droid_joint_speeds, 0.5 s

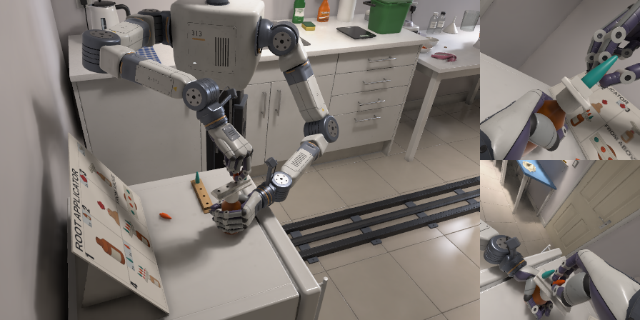R joints 95 4 -99 80 86 -46 14, 548 171 1038, 4 -1 -100, 42 91 1, 4, tips 16 35 124, 23 53 125, 5 56 126, -10 43 56, -22 42 51. L joints 7 31 -26 92 133 -14 -17, 575 118 921, 28 -96 -6, -96 -28 -4, 0, tips 16 -35 121, 21 -56 123, 5 -44 120, -11 -48 119, -27 -62 108. Torso joints 745. Base. Camera 1333 311 1638, -81 -14 -57, -19 98 3

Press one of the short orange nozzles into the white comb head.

[-0.02, -0.02, -0.03, -0.01, -0.06, 0.02, 0.03, 1.00, 0.000, 0.000, 0.000, 0.000, 0.000, 0.000, 0.000, 0.000, 0.000, 0.000, 0.000, 0.000, 0.000, 0.000, 0.000, 0.00, 0.00, 0.00, 0.00, 0.00, 0.00, 0.00, 1.00, 0.000, 0.000, 0.000, 0.000, 0.000, 0.000, 0.000, 0.000, 0.000, 0.000, 0.000, 0.000, 0.000, 0.000, 0.000, 0.000, 0.000, 0.000, 0.000]
